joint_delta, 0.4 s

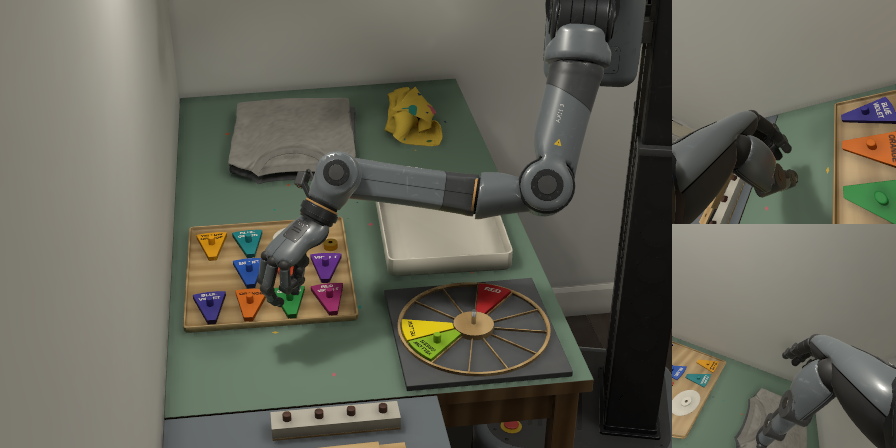R joints 107 33 -67 71 -106 88 -120, 588 92 488, 0 0 -100, 100 0 0, 96, tips 17 -13 122, 29 106 123, 6 107 125, -18 107 121. L joints 3 35 3 92 2 -71 56, 533 550 103, 3 6 -100, -60 -79 -7, 25, tips 17 -26 124, 25 -68 125, 6 -67 125, -13 -40 66. Torso joints 717. Base. Camera 129 2055 1189, 17 -83 -52, -98 -18 -3

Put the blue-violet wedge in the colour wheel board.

R500500500499500500499500 L651523411332636650303501t500501500i500501500m500500500r500499499 B500500500
